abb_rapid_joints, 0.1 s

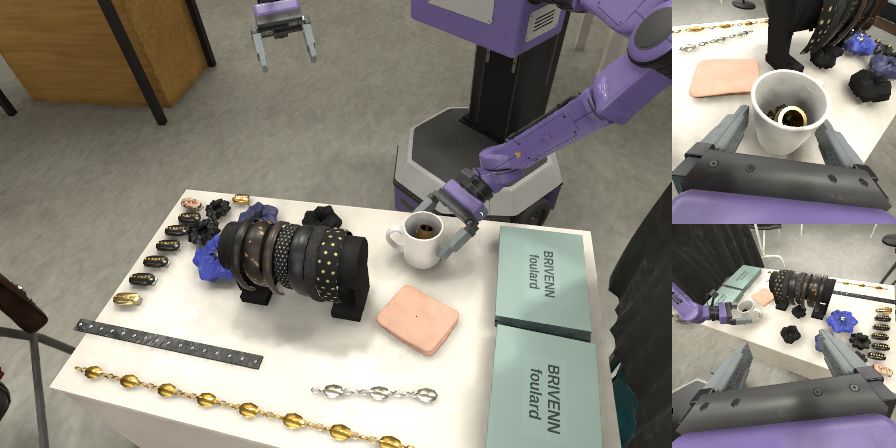R joints 117 57 64 111 120 36 -45, 540 -82 326, 32 75 -57, 93 -37 4, 94. L joints 104 60 20 120 -45 61 118, 495 298 50, 86 -8 -50, -9 -100 0, 94. Torso joints 385. Camera 931 732 759, -32 -61 -73, -81 57 -12
T_ROB_R: MoveAbsJ [117.0,57.0,64.1,111.1,120.2,36.2,-45.1], vmax, fine, tool0;
T_ROB_R: g_MoveTo 94.0;
T_ROB_L: MoveAbsJ [104.5,59.6,20.0,120.4,-44.9,61.3,117.9], vmax, fine, tool0;
T_ROB_L: g_MoveTo 93.6;
Set_torso [384.6];

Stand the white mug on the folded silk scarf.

T_ROB_L: MoveAbsJ [103.4,57.7,21.4,118.1,-43.5,60.3,119.1], vmax, fine, tool0;
